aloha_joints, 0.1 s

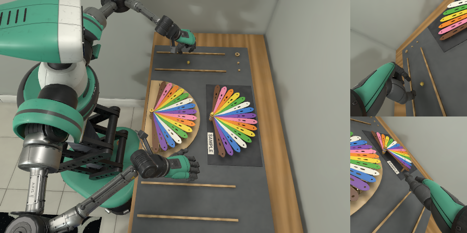R joints 39 86 -19 127 79 -64 21, 470 -280 925, -1 0 -100, 94 34 -1, 0, tips 65 96 80, 23 80 105, 4 84 111, -14 79 106, -32 69 91. L joints 82 73 -65 126 49 -93 58, 494 316 916, -6 24 -97, -96 -26 0, 17, tips 15 -23 125, 15 -67 126, 6 -44 75, -10 -40 66, -22 -39 60. Torso joints 178. Base. Camera 478 -575 1768, -2 52 -85, 100 3 -1
[1.436, 1.278, -1.139, 2.206, 0.861, -1.627, 1.019, 0.18, 0.015, -0.023, 0.125, 0.015, -0.067, 0.126, 0.006, -0.044, 0.075, -0.010, -0.040, 0.066, -0.022, -0.039, 0.060, 0.682, 1.493, -0.340, 2.221, 1.380, -1.122, 0.373, 0.00, 0.065, 0.096, 0.080, 0.023, 0.080, 0.105, 0.004, 0.084, 0.111, -0.014, 0.079, 0.106, -0.032, 0.069, 0.091, 0.178, 0.000, 0.000, 0.000]

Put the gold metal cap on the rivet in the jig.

[1.445, 1.201, -1.171, 2.155, 0.790, -1.735, 1.029, 0.16, 0.015, -0.025, 0.124, 0.015, -0.065, 0.125, 0.006, -0.044, 0.073, -0.010, -0.040, 0.065, -0.022, -0.039, 0.060, 0.682, 1.493, -0.340, 2.221, 1.380, -1.122, 0.373, 0.00, 0.065, 0.096, 0.080, 0.023, 0.080, 0.105, 0.004, 0.084, 0.111, -0.013, 0.079, 0.106, -0.032, 0.069, 0.091, 0.178, 0.000, 0.000, 0.000]
